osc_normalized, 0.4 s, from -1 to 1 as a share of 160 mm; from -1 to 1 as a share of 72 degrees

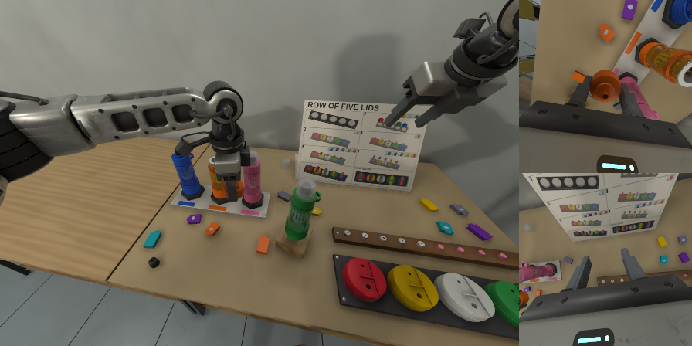R 458 -364 1112, 49 -8 -87, -17 -99 0, 55. L 439 28 959, -1 0 -100, 100 -1 -1, 49. Base. Head -5 40. Camera 125 -8 1268, 76 -7 -64, -9 -100 0

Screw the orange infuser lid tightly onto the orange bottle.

[0.000, 0.000, 0.000, 0.000, 0.000, 0.000, 0.01, 0.521, 0.252, 0.336, -0.005, 0.000, 0.241, 0.29, 0.000, 0.000, 0.000, 0.000, 0.000]
